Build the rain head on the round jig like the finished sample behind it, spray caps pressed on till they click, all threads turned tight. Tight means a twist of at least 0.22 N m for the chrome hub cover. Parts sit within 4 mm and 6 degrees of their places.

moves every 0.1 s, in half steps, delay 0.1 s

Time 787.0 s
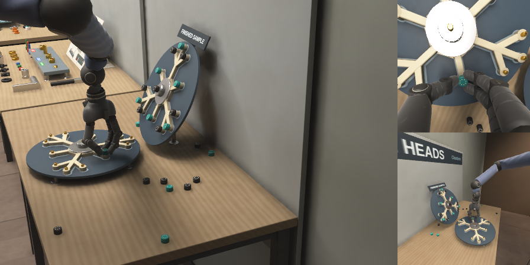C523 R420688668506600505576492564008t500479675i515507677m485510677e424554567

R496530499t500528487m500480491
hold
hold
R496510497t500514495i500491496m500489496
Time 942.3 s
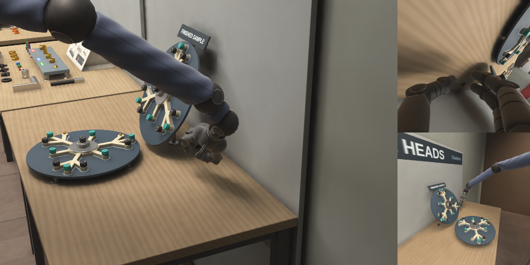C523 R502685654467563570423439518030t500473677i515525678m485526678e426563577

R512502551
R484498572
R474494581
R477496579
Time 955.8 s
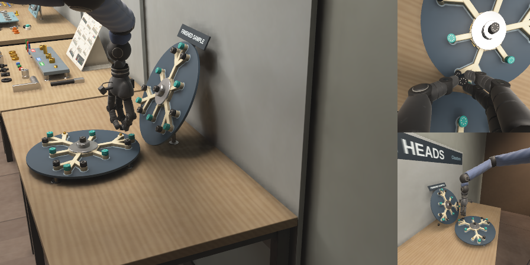C523 R430673698496600505436494576008t500479675i515511677m485508677e432544595

R475504568
R485516538
R491516515
R495508503i500478489
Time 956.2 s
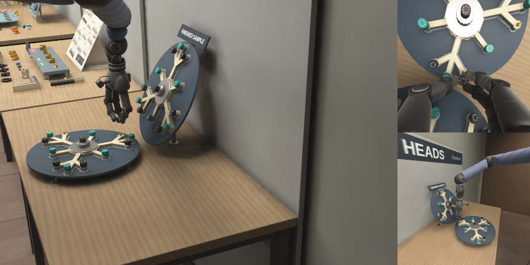C523 R427676708496600505436494577008t500479675i515511677m485508677e433546605

hold
hold
hold
hold
hold
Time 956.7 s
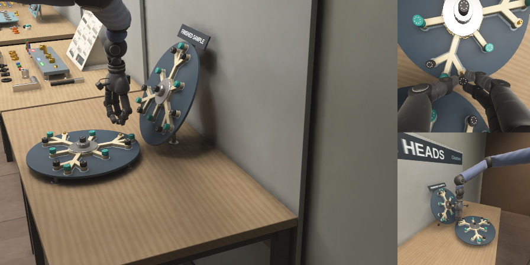C523 R427676709496600506436493576008t500479675i515511677m485508677e433546605

hold
hold
R498498500
hold
R496498499
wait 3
R498512500
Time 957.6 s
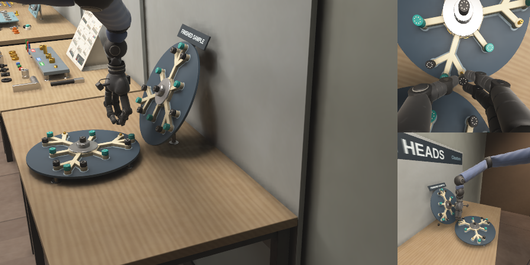C523 R427676709496600506436493576008t500479675i515511677m485508677e433547605

R500526500
R498534500
R498532500
R498528498e499510514
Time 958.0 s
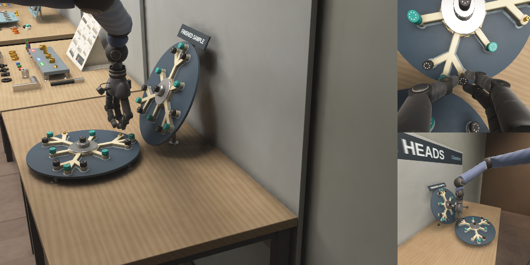C523 R427683709496600505436493576008t500479675i515511677m485508677e433550607

R498524498
R496520499
R494516501
R496508501
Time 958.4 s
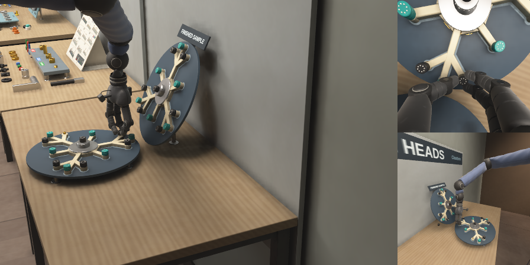C523 R427687709496600505436493576008t500479675i515510677m485508677e432551608

hold
hold
R496502501t500514495i500488495m500491496
R496498501t500501500i500499500m500500501
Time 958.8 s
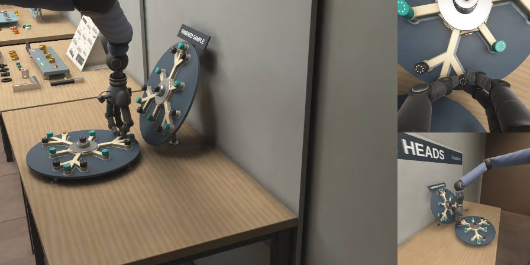C523 R427687709496600506436493576008t500478675i515510677m485508677e432551608

Rt500499500i500501500m500501500
R496498499t500498500i500502500m500502500
Rt500497499i500503499m500503499
Rt500493500i500512500m500512500
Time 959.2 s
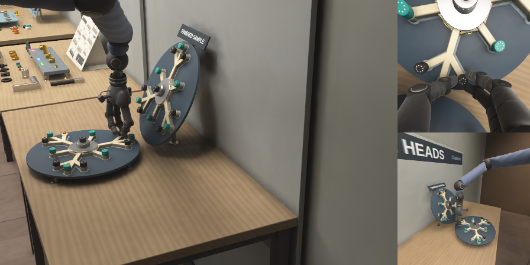C523 R427687709496600506436493576014t500475676i515513677m485510677e432551608

R496494499t500491500i500515500m500518500
R496488499t500495501i500511501m500514501
R496472499t500500501i500505501m500507501
R493458503t500504501m500501501
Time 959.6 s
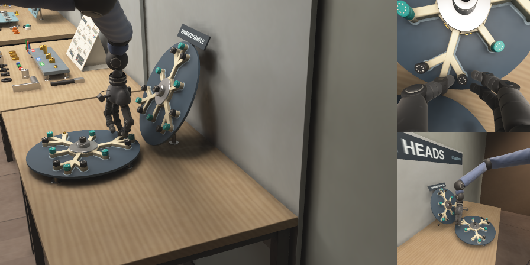C523 R427685709496600506436493576035t500468676i515526678m485526678e433550607

R482466517502500502500t500505500
R472486529505500505500i500499500
R477510524
R490526508502500502500
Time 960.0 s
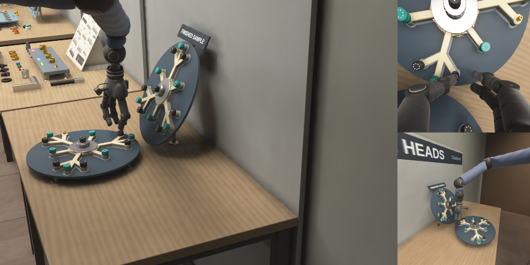C523 R423682713494599508436490576030t500473676i515526678m485526678e433550609

R496530497
R497532495t500498502e499514506
R494532497t500496503e499512506
hold
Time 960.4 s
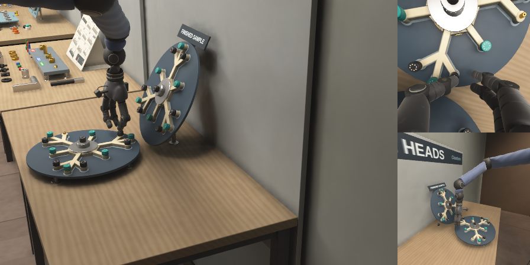C523 R424684713495600507436492576025t500478673i515526678m485526678e433550610

Rt500493505
Rt500492506
R492526500t500490506
R489506504t500489507
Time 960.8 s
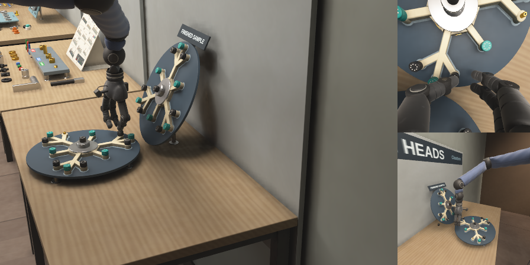C523 R424683713496600506436492577026t500477675i515526678m485526678e433550611

R486484508t500489506
R489468506t500491505
R489454506504504503500t500494502
R470448529500522500500t500503498
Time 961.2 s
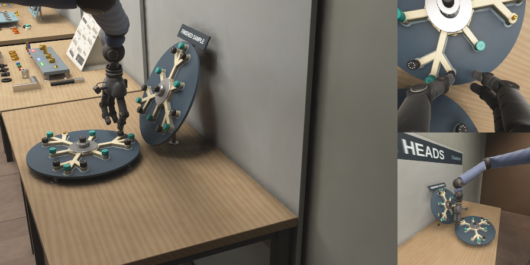C523 R422677716494600508438490578037t500466681i515526678m485526678e433549610

R448456557496540499500t500506496e501492559
R433468583494552499500e497502591
R429478592492556498500t500503498e492510604
R429482594492558498500e486514615
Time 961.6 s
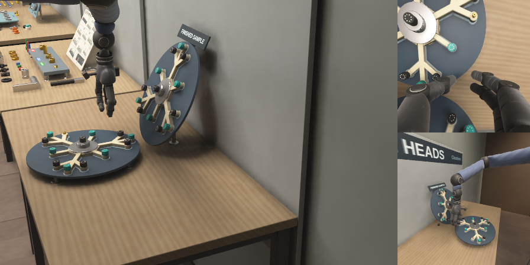C523 R410671730497600506467494594031t500472677i515525678m485526678e432548626

R430484588493558497500e483510611
R435480581494556497500e480502606
R442484570494548499500e476486605
R457486553496534499500e481480578
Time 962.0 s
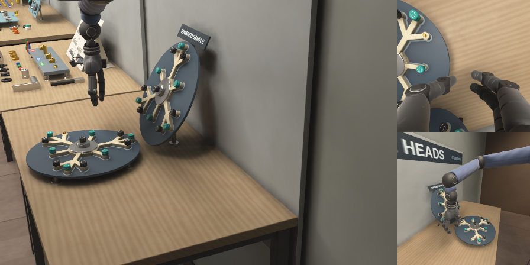C523 R397669748499600501507499600030t500473677i515525678m485526678e428548650

R473490534498520498500
R486498511498510500500
R495494503500504500500
hold
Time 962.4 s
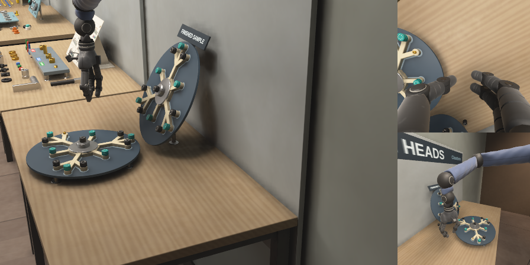C523 R394667752500600500517500599030t500473677i515525678m485526678e427546656

hold
hold
R496498499
hold
R498498498 B500501500
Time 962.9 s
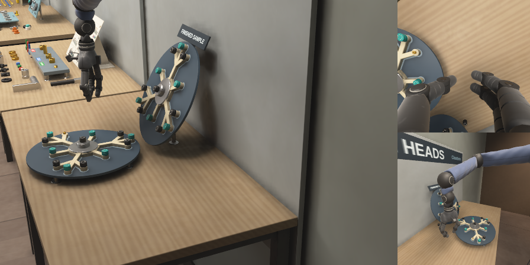C523 R394668752500600500516500599030t500473677i515525678m485526678e427546656

B501502500
R499496496
R499496496 B501502500
R501498494 B501502500
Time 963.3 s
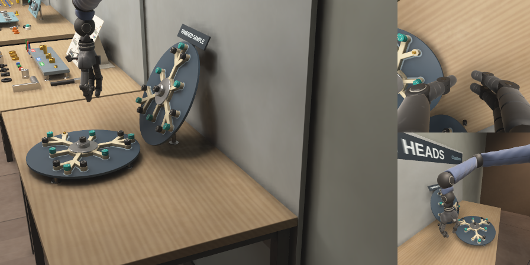C523 R394667752500600500516500599030t500473677i515525678m485526678e426546656

R499498494 B501503500
R499498494 B502503500
R499496494 B502503500
R502496492 B502503500
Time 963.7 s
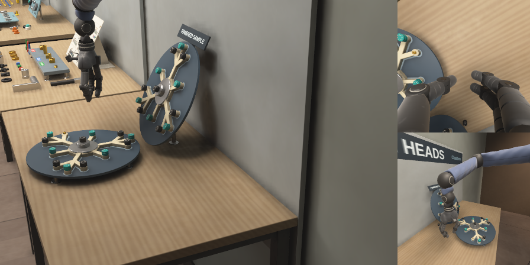C523 R394668752500600500516500599030t500473677i515525678m485526678e426546656

R502498490 B502504500
R502498490 B502504500
R500496492 B502504500
R500496492 B502505500
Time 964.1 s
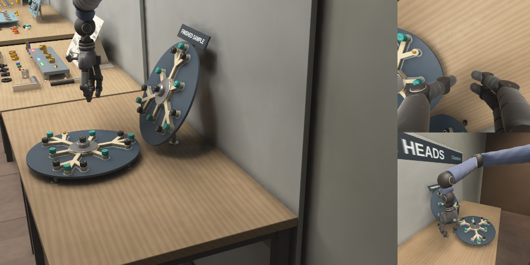C523 R394668752500600500516500599030t500473677i515525678m485526678e426546656

R502496490 B503505500
R504498489 B503505500
R505498487 B503506500
R505498487 B503506500
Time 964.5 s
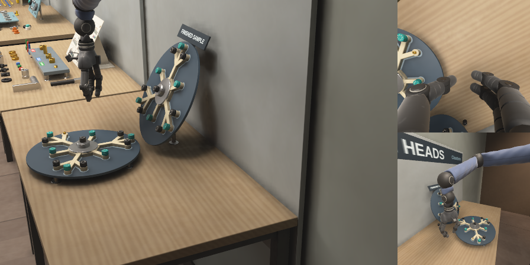C523 R394668752500600500516500599030t500473677i515525678m485526678e425546656

R502496488 B504506500
R503496486 B504506500
R505498485 B504507499
R505498485 B503507500
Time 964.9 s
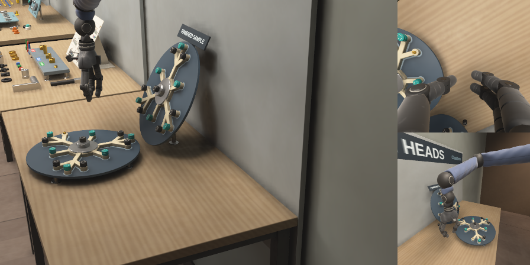C523 R394668752500600500516500599030t500473677i515525678m485526678e425546655

R503496484 B504508500
R503496484 B504508500
R505496485 B504508500
R505498485e502498488 B504508500
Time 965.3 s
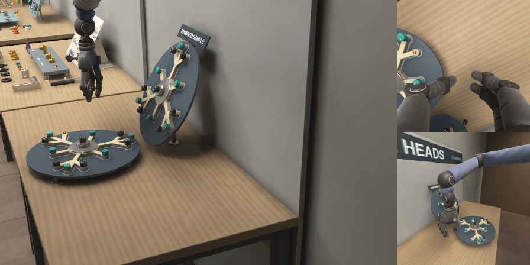C523 R394668752500600500516500599030t500473677i515525678m485526678e424546655

R505498483e502496488 B505508500
R508498481 B505509500
R508498481 B505509500
R506496481 B505509500
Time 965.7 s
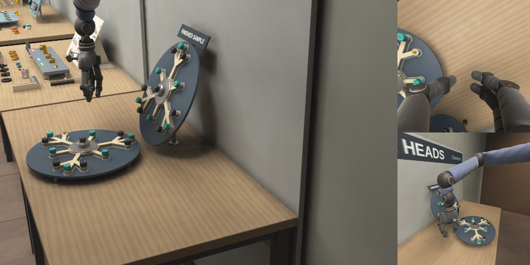C523 R394668752500600500517500599030t500473677i515525678m485526678e423545655

R504494480 B505509500
R506496479 B505510500
R508496479 B505510500
R508498479 B506510500
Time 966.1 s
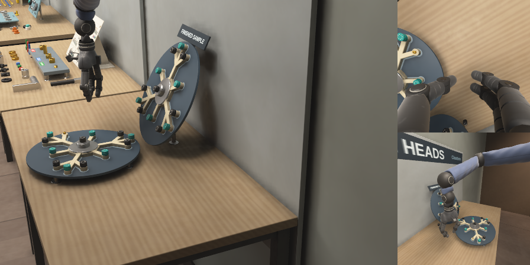C523 R394668752500600500516500599030t500473677i515525678m485526678e422545655

R506498479 B506511500
R508498479 B506511500
R508496477 B506511500
R508496477 B506511500
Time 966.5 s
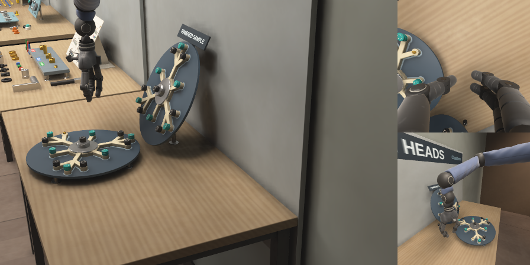C523 R394668753500600500517500599030t500473677i515525678m485526678e420545655

R509498475 B506511500
R509496475 B506512500
R509496475e503496476 B506512500
R509496475e502496478 B506512500
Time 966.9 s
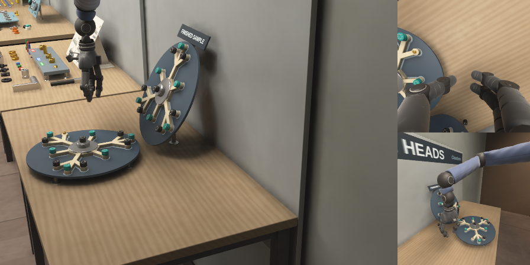C523 R394668752500600500516500599030t500473677i515525678m485526678e418544654

R511496476e502496478 B507512500
R511498474 B507513500
R509498475 B507513500
R509496475 B507513500
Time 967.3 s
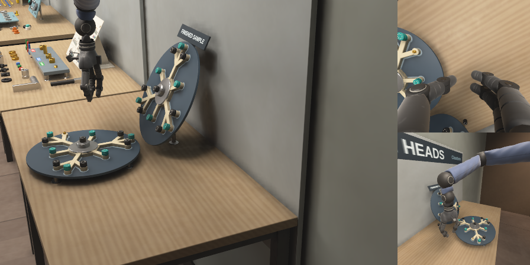C523 R395668752500600500516500599030t500473677i515525678m485526678e416543654

R509496473 B507513500
R509498473 B507513500
R512498472 B507514500
R512496472 B507514500
